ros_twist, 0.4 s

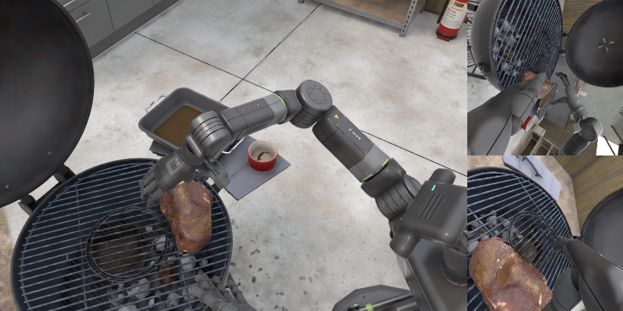R 655 -340 147, -4 -26 -96, 96 25 -11, 96, tips 15 -28 114, 21 122 114, 4 123 115, -13 122 112, -29 119 91. L 570 -79 244, -12 -92 37, -55 37 75, 28, tips 55 -104 74, 27 -141 101, 5 -153 102, -18 -145 97, -39 -121 88. Camera 627 254 971, -12 -63 -77, -98 18 0

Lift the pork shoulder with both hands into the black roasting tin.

right_twist: {linear: {x: 0.037, y: -0.127, z: 0.012}, angular: {x: 0.39, y: 0.24, z: 0.29}}
right_gripper: {position: 0.096}
right_thumb: {thumb_x: 0.000, thumb_y: 0.000, thumb_z: 0.000}
right_index: {index_x: 0.000, index_y: 0.000, index_z: 0.000}
right_middle: {middle_x: 0.000, middle_y: 0.000, middle_z: 0.000}
right_ring: {ring_x: 0.000, ring_y: 0.000, ring_z: 0.000}
right_little: {little_x: 0.000, little_y: 0.000, little_z: 0.000}
left_twist: {linear: {x: 0.079, y: -0.077, z: -0.065}, angular: {x: -0.26, y: 0.65, z: -0.01}}
left_gripper: {position: 0.029}
left_thumb: {thumb_x: 0.000, thumb_y: 0.000, thumb_z: 0.000}
left_index: {index_x: 0.000, index_y: 0.000, index_z: 0.000}
left_middle: {middle_x: 0.000, middle_y: 0.000, middle_z: 0.000}
left_ring: {ring_x: 0.000, ring_y: 0.000, ring_z: 0.000}
left_little: {little_x: 0.000, little_y: 0.000, little_z: 0.000}
